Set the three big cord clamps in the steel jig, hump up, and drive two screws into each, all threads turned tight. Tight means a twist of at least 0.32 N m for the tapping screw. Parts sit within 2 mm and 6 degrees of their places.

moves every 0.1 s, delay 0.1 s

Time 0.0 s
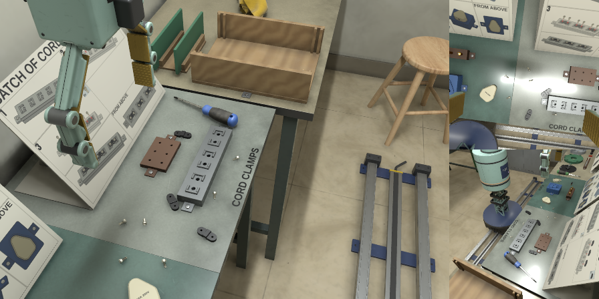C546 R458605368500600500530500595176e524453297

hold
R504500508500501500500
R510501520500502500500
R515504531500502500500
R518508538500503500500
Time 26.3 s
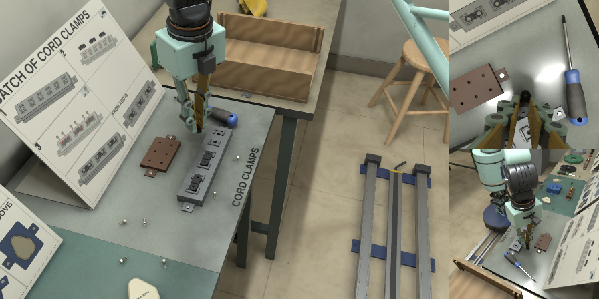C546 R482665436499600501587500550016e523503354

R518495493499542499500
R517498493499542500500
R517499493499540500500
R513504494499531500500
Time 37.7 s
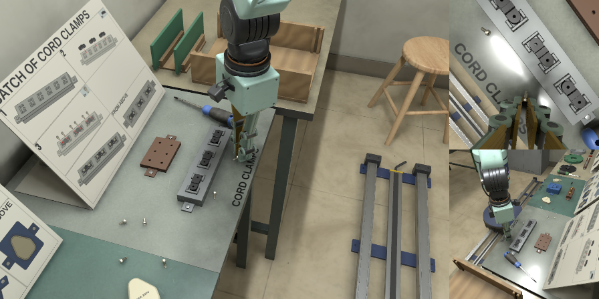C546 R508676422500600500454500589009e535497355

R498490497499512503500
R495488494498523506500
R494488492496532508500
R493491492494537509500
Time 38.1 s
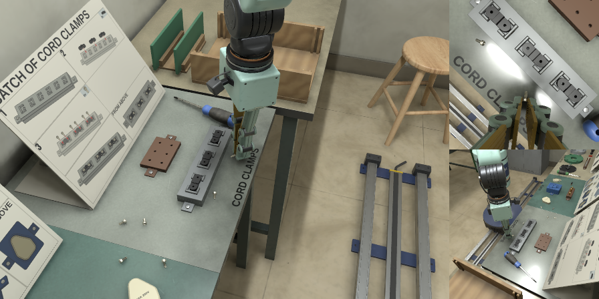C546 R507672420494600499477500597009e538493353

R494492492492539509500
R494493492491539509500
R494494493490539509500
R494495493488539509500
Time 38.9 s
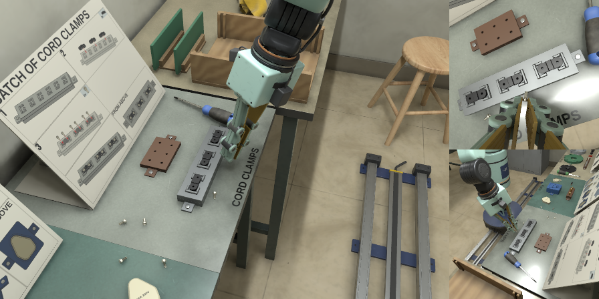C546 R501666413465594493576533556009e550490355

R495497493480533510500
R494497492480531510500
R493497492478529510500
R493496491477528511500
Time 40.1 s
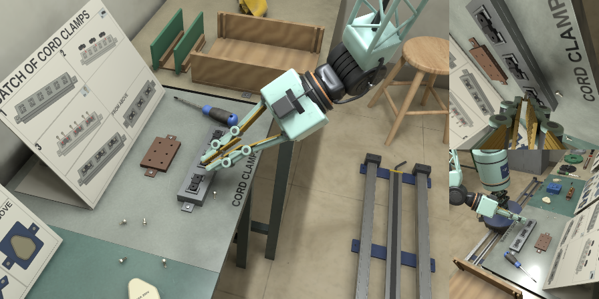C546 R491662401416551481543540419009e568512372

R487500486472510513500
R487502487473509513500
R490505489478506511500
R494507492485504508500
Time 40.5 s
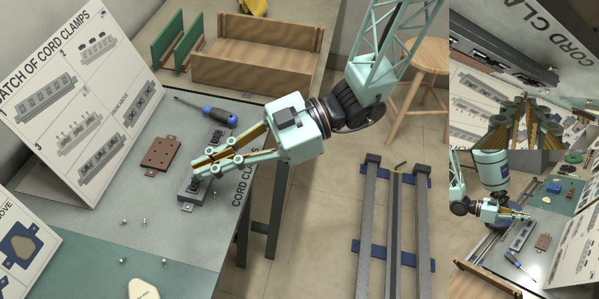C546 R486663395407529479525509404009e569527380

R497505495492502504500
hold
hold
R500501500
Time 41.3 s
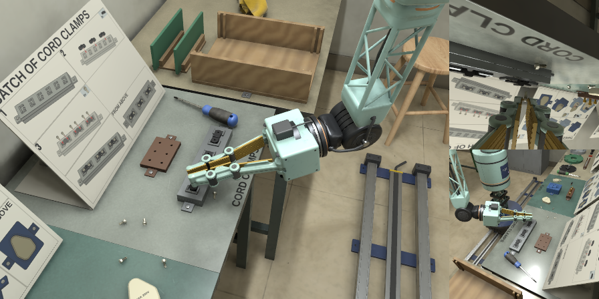C546 R485665394405522479522501402009e568532382

R500507502499500501500
R500504501
R500503500500500500500
R500503500
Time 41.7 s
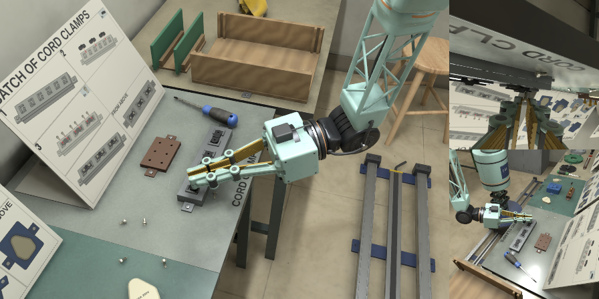C546 R485667394405521478522500403009e568535383

hold
R500501500
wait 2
R500500500500500500509
hold
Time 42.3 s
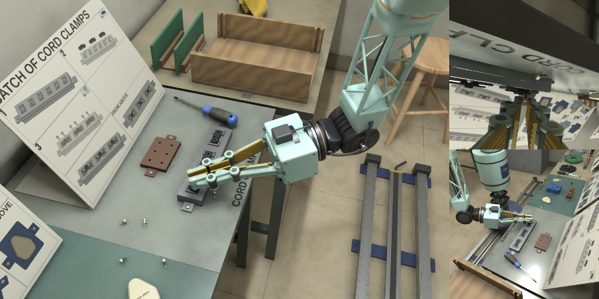C546 R485668394405521478522500403009e568536383

hold
hold
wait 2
R500496500
R499491499500500499500
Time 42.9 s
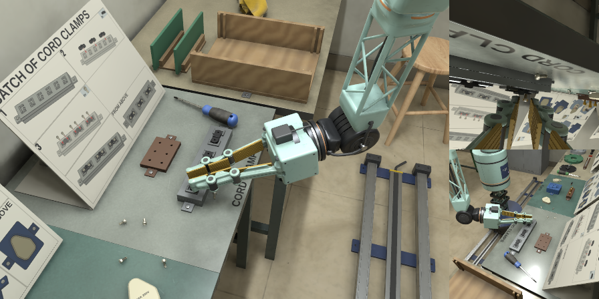C546 R485668394405521478522500403018e568536383

R495490495502500494500
R490493491503500488500
R487496488505499483500
R486498488507498480500
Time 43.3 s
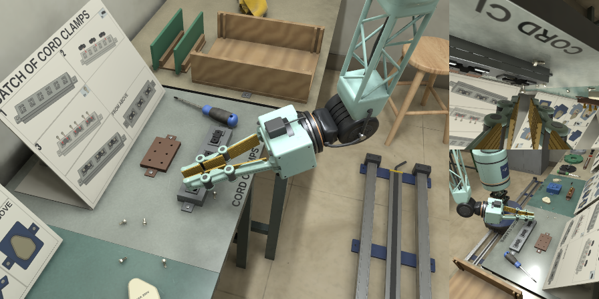C546 R481664391409536479522501403018e563520376

R487498488509498479500
R487498488510497479500
R488499488511495480500
R487499489512493480500
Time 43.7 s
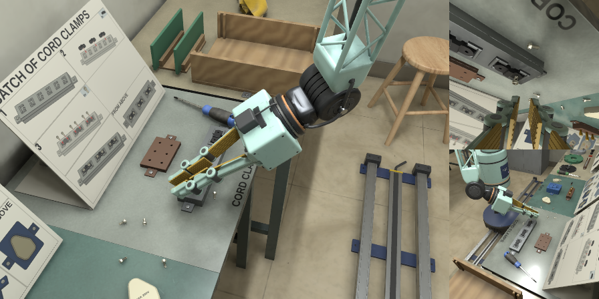C546 R475664386424562483528508404018e550500362

R488499490513491481500
R487499490515488481500
R488501490516485482500
R488501490516481484500
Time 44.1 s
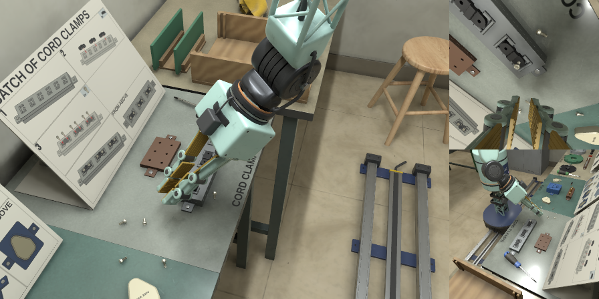C546 R470664381445583487547518414018e536486347

R489502490516477485500
R489502491516474486500
R489502492516471487500
R489503492515469487500
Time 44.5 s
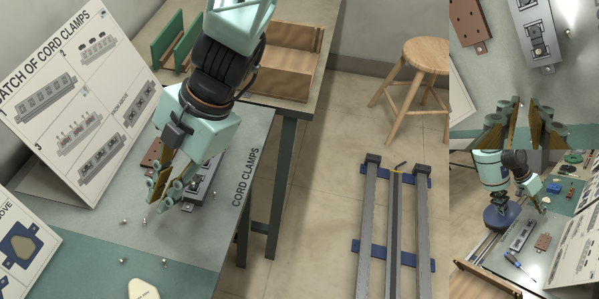C546 R465664377467594492580523444018e523481335

R489503492512469488500
R490503492510469489500
R491504491509469488500
R490505490508470488500
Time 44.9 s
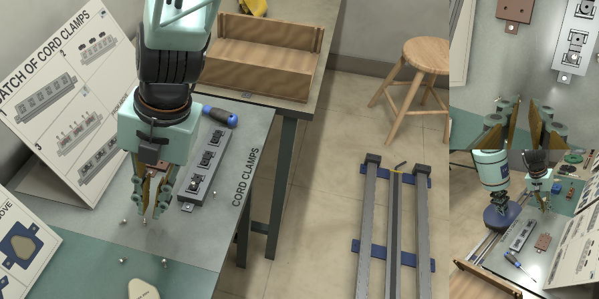C546 R461665374486599497599514491018e511482327

R491506491505475489500
R493507494503481491500
R495506496502489494500
hold
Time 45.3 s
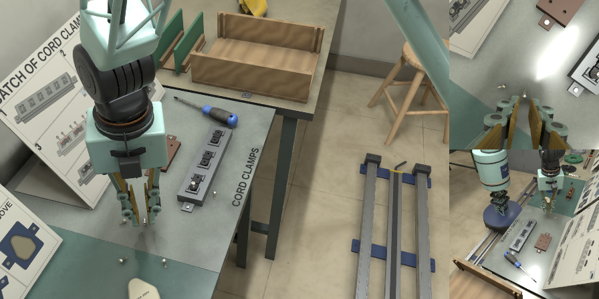C546 R457668371500600500598500521018e501485323

hold
R501499500500500500500
R500500500
hold
R500504500
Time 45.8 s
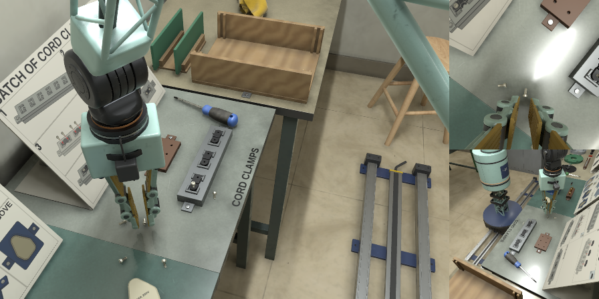C546 R457668371500600500598500522018e501485323

R500511500
R500515500
R500515500
R501511499
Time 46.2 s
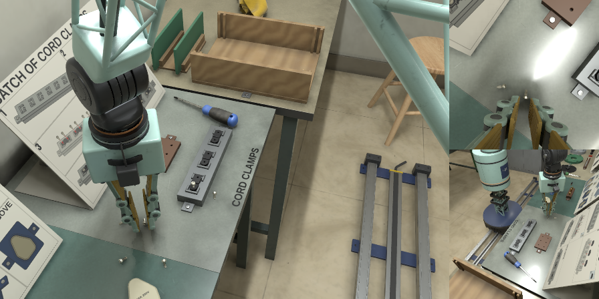C546 R457673371500600500598500521018e499489325

R500508500
R500504500
hold
hold
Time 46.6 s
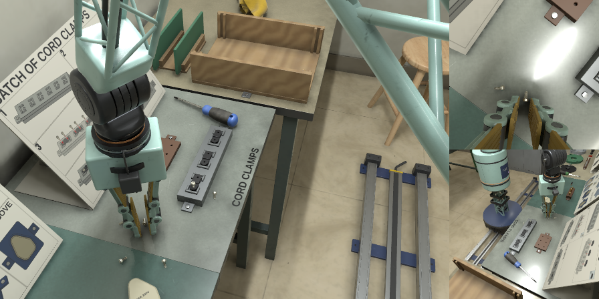C546 R457675371500600500598500521018e498490326

R500501500500500500482
hold
hold
hold
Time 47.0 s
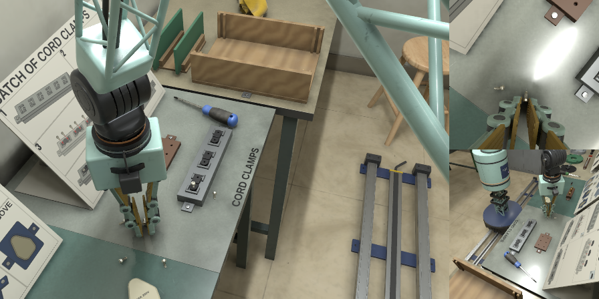C546 R457676371500600500598500521008e498490326

hold
hold
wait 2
R500498500
R501494501500501501500
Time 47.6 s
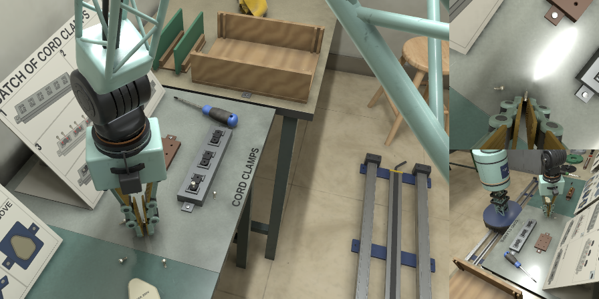C546 R457675371500600500598500521008e498490326

R504488504499509504500
R508484508497518508500
R511484510494526511500
R512487512492531512500
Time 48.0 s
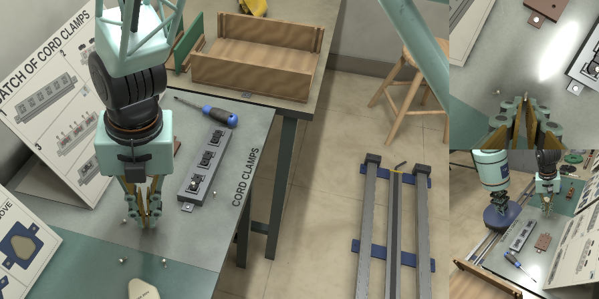C546 R460670374490599498599510496008e507484328

R512489512491534512500
R512491511489535512500
R511492511487533512500
R511493511485532513500
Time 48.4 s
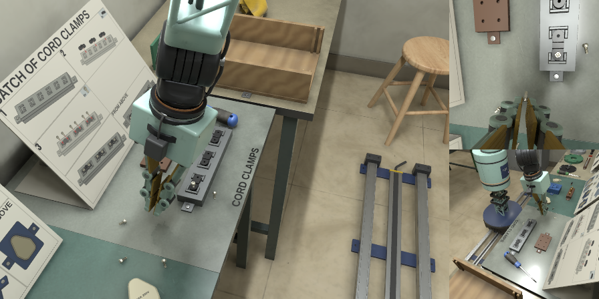C546 R465665378471596493581521446008e521482334

R512493512484529513500
R512493513484526514500
R512494512483522516500
R513495512484518517500
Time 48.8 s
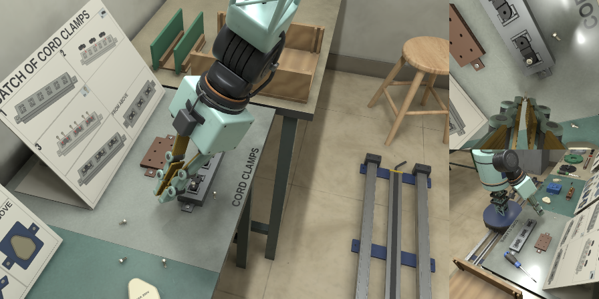C546 R470662383449585488549517414008e535485345

R513495514485514518500
R513496513485512519500
R513497514486509520500
R514497514487506521500
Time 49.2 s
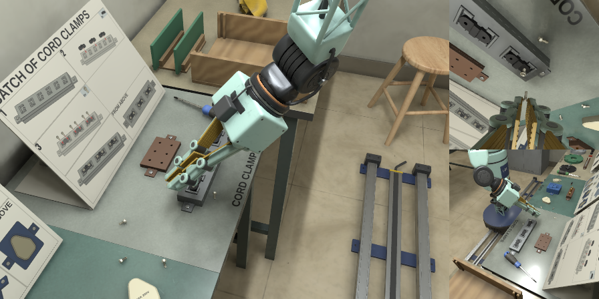C546 R476660389427566483529507404008e550495359

R514498515488504521500
R515499515490503521500
R516502516491502522500
R516505517492501522500
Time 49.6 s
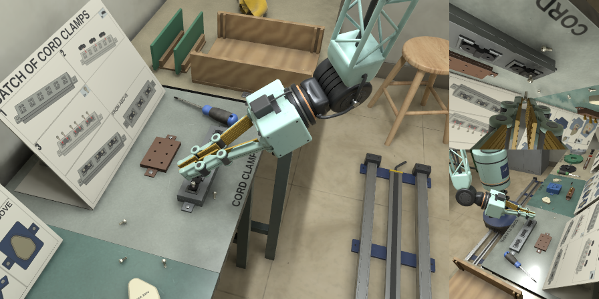C546 R482659396411540479523500403008e564515373

R513511514494501518500
R509515508496501512500
R504512503498502506500
hold
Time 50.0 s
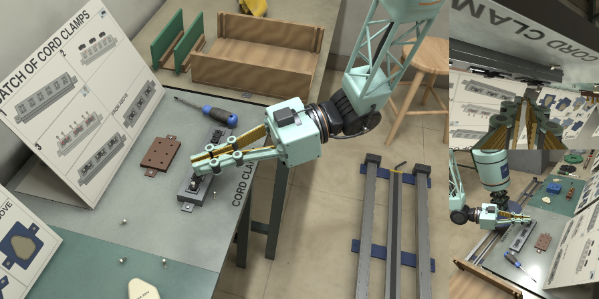C546 R487664401405521477523498403008e571534383

R500500499501500500500
hold
hold
R499503501
